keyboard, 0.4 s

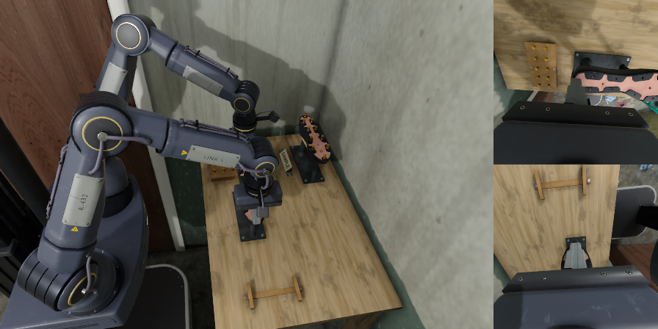R 35 700 497, 0 100 0, -99 0 -16, 0. L 2 699 726, 0 100 0, 16 0 -99, 0. Base. Camera 869, 1 71 71, 100 -1 0

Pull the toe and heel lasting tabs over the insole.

R> a1 f11 L> a1 f11 s1
